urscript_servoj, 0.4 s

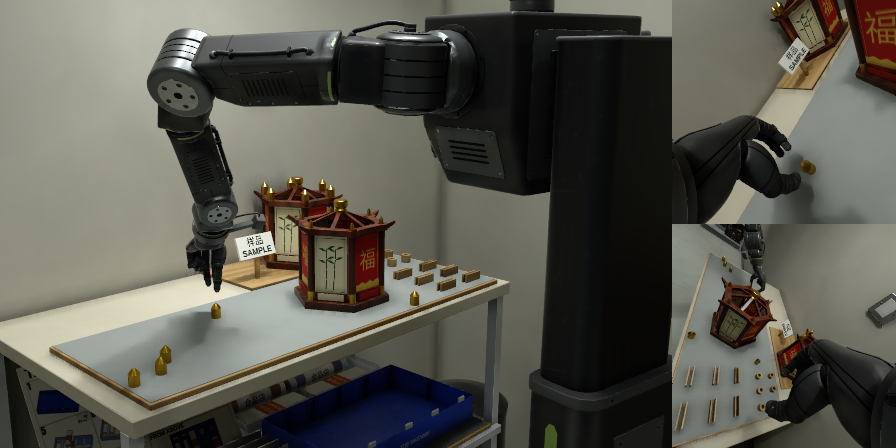R joints 99 66 -105 86 121 -57 -49, 545 -318 285, 0 0 -100, 51 86 0, 22, tips 12 16 104, 12 63 106, 5 36 62, -8 34 55, -18 33 50. L joints 95 42 -142 90 30 -18 88, 565 248 82, 0 -1 -100, -97 26 0, 29, tips 13 -20 104, 20 -62 105, 5 -62 105, -8 -34 54, -18 -33 49. Torso joints 818. Base. Camera -704 883 507, 79 -57 -22, -58 -81 0
servoj([1.7225, 1.1473, -1.8252, 1.5058, 2.1151, -0.9885, -0.8551]) # right
rq_move(187) # right
set_thumb([0.012, 0.016, 0.104]) # right
set_index([0.012, 0.063, 0.106]) # right
set_middle([0.005, 0.036, 0.062]) # right
set_ring([-0.008, 0.034, 0.055]) # right
set_little([-0.018, 0.033, 0.050]) # right
servoj([1.6612, 0.7301, -2.4806, 1.5749, 0.5244, -0.3214, 1.5429]) # left
rq_move(162) # left
set_thumb([0.013, -0.020, 0.104]) # left
set_index([0.020, -0.062, 0.105]) # left
set_middle([0.005, -0.062, 0.105]) # left
set_ring([-0.008, -0.034, 0.054]) # left
set_little([-0.018, -0.033, 0.049]) # left
set_torso([0.818])
set_base([0.000, 0.000, 0.0000])

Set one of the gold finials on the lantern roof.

rq_move(188) # right
set_thumb([0.012, 0.015, 0.104]) # right
set_index([0.012, 0.063, 0.105]) # right
servoj([1.6398, 0.7341, -2.4626, 1.5697, 0.5138, -0.3327, 1.5337]) # left
rq_move(147) # left
set_thumb([0.013, -0.016, 0.104]) # left
set_index([0.020, -0.063, 0.105]) # left
set_ring([-0.008, -0.034, 0.056]) # left
set_little([-0.017, -0.033, 0.050]) # left
set_base([0.000, 0.000, 0.0002])
